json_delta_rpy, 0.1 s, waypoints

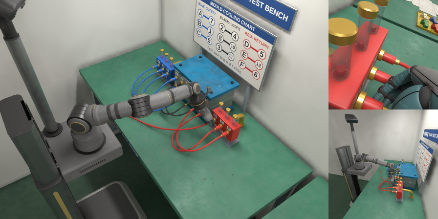R 624 -179 96, 39 12 -91, -17 -96 -20, 10, tips 9 30 103, 20 53 105, 5 52 105. Base. Camera -93 -874 1190, 37 59 -72, 84 -54 0

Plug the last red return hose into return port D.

{"arm": {"position": {"x": 6.2, "y": 3.1, "z": -1.1}, "rotation": {"roll": 0.3, "pitch": -1.1, "yaw": 1.3}, "grip": 0.00, "thumb": {"thumb_x": 7.1, "thumb_y": 23.3, "thumb_z": -10.3}, "index": {"index_x": -1.5, "index_y": -14.3, "index_z": -5.2}, "middle": {"middle_x": 0.0, "middle_y": -13.2, "middle_z": -5.6}}, "base": {"forward": 0.4, "left": -0.1, "turn_left": 0.0}}
